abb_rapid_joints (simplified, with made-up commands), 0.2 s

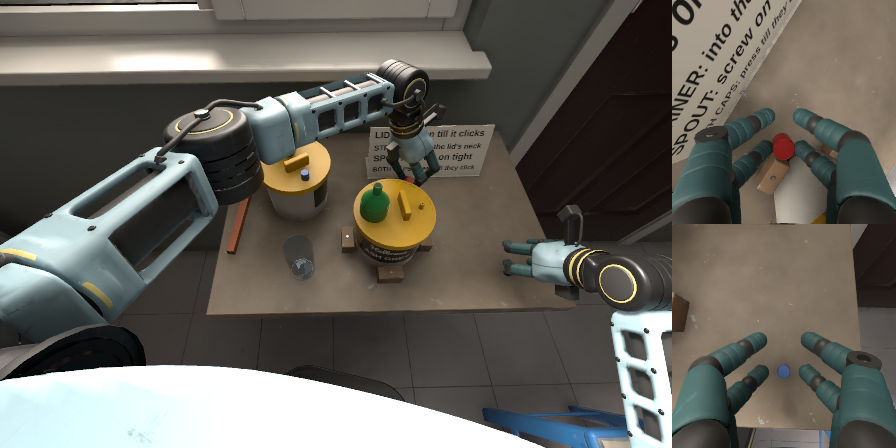R joints -15 29 7 131 33 -78 89, 442 -278 63, 55 16 -82, 27 -96 0, 31, tips 19 -23 131, 19 24 131, -19 23 131, -19 -24 131. L joints 76 0 -82 46 -94 71 -88, 580 -61 80, 5 -31 -95, -67 -72 20, 16, tips 19 16 131, 19 -16 131, -19 -19 132, -19 18 132. Torso joints 605. Base. Camera 120 14 580, 51 11 -85, 21 -98 0
T_ROB_R: MoveAbsJ [-15.0,29.0,6.9,130.6,33.4,-78.4,89.0], v10, fine, tool0;
T_ROB_R: g_MoveTo 30.7;
T_ROB_R: Set_thumb [18.5,-23.4,131.2];
T_ROB_R: Set_index [18.6,23.6,131.4];
T_ROB_R: Set_middle [-18.6,23.0,131.2];
T_ROB_R: Set_ring [-18.6,-23.7,131.0];
T_ROB_L: MoveAbsJ [76.0,-0.4,-82.4,45.8,-94.5,70.7,-87.8], v10, fine, tool0;
T_ROB_L: g_MoveTo 15.8;
T_ROB_L: Set_thumb [18.5,15.9,130.7];
T_ROB_L: Set_index [18.6,-16.1,130.6];
T_ROB_L: Set_middle [-18.6,-18.6,131.8];
T_ROB_L: Set_ring [-18.6,18.2,131.8];
Set_torso [605.2];
Set_base [0.0,0.0,0.0];

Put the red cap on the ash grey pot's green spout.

T_ROB_R: MoveAbsJ [-15.7,28.4,6.3,130.2,32.0,-77.4,89.4], v40, fine, tool0;
T_ROB_R: g_MoveTo 31.1;
T_ROB_R: Set_thumb [18.5,-23.5,131.2];
T_ROB_R: Set_index [18.6,23.4,131.4];
T_ROB_R: Set_middle [-18.6,23.3,131.5];
T_ROB_R: Set_ring [-18.6,-23.3,131.0];
T_ROB_L: MoveAbsJ [80.6,8.4,-81.9,62.0,-95.9,73.9,-68.4], v400, fine, tool0;
T_ROB_L: g_MoveTo 16.4;
T_ROB_L: Set_thumb [18.5,16.1,130.8];
T_ROB_L: Set_index [18.6,-16.6,130.8];
T_ROB_L: Set_middle [-18.6,-14.6,130.8];
T_ROB_L: Set_ring [-18.6,14.2,130.9];
Set_base [0.1,-0.2,0.0];
